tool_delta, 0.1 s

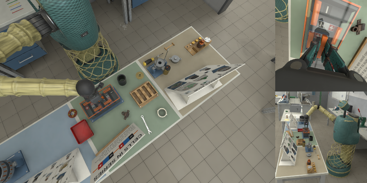R -247 827 204, 0 100 -1, 58 0 -82, 13. Base. Camera 960, 1 95 30, 100 -1 0

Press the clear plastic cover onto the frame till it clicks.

R500500498500501500487 B500500500
